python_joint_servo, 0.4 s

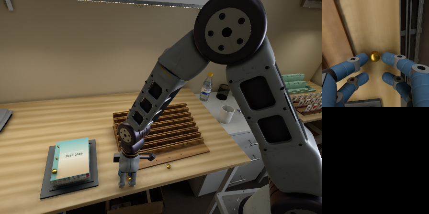R joints 33 33 123 12 18 -137, 698 -247 819, 11 1 -99, -3 100 0, 21, tips 18 -19 146, 18 18 146, -18 19 146, -18 -19 146. Torso joints 387. Base. Camera 693 164 1458, -19 -79 -58, -98 16 10
arm.servo_j([0.580, 0.585, 2.150, 0.218, 0.321, -2.389])
arm.gripper.move(0.021)
arm.move_thumb(0.018, -0.019, 0.146)
arm.move_index(0.018, 0.018, 0.146)
arm.move_middle(-0.018, 0.019, 0.146)
arm.move_ring(-0.018, -0.019, 0.146)
torso.move(0.387)
base.move(0.000, 0.000, 0.000)

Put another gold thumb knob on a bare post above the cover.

arm.servo_j([0.579, 0.592, 2.151, 0.222, 0.312, -2.391])
arm.gripper.move(0.025)
arm.move_thumb(0.018, -0.020, 0.147)
arm.move_index(0.018, 0.021, 0.147)
arm.move_middle(-0.018, 0.019, 0.147)
arm.move_ring(-0.018, -0.020, 0.147)
